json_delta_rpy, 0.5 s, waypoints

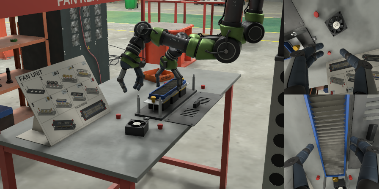R 449 4 92, 0 0 -100, -100 0 0, 95, tips 0 -57 146, 12 55 147, -12 56 147. L 470 346 178, 0 0 -100, 42 91 0, 41, tips 0 30 145, 12 -29 147, -12 -28 146. Base. Camera -259 1625 647, 44 -84 -32, -89 -46 -1

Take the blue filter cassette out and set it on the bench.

{"right": {"position": {"x": -0.3, "y": -0.1, "z": -1.1}, "rotation": {"roll": 0.1, "pitch": -0.1, "yaw": 0.0}, "grip": 0.63, "thumb": {"thumb_x": 0.0, "thumb_y": 11.0, "thumb_z": 0.0}, "index": {"index_x": 0.0, "index_y": -12.0, "index_z": 0.0}, "middle": {"middle_x": 0.0, "middle_y": -11.0, "middle_z": 0.0}}, "left": {"position": {"x": 0.0, "y": -0.1, "z": 0.1}, "thumb": {"thumb_x": 0.0, "thumb_y": -0.2, "thumb_z": -0.5}, "index": {"index_x": 0.0, "index_y": -0.8, "index_z": -0.2}, "middle": {"middle_x": 0.0, "middle_y": -0.8, "middle_z": 0.0}}, "base": {"forward": 0.1, "left": 0.0, "turn_left": 0.0}}
